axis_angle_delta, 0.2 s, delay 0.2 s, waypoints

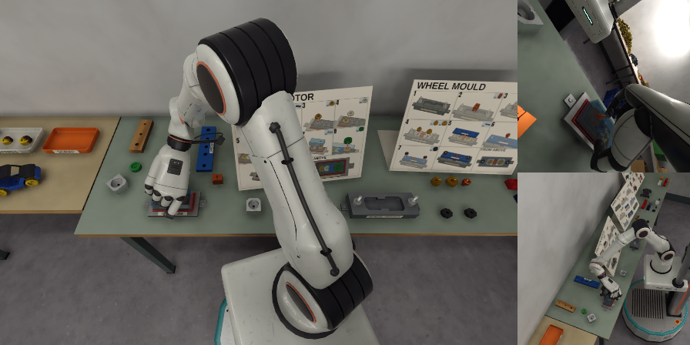R 437 303 810, 8 44 -90, -97 24 3, 34, tips 22 27 160, 23 101 157, 9 64 89, -15 61 79, -31 60 72. Camera 9 138 1523, 53 -16 -83, -28 -96 0

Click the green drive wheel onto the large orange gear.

position: 0.0 0.0 1.0; rotation: -0.26 -0.72 -0.65 0.6; gripper: 4.4; thumb: 0.0 -0.6 1.5; index: -0.1 1.1 1.9; middle: 0.0 -0.2 1.0; ring: 0.0 -0.4 1.0; little: 0.1 -0.4 0.9
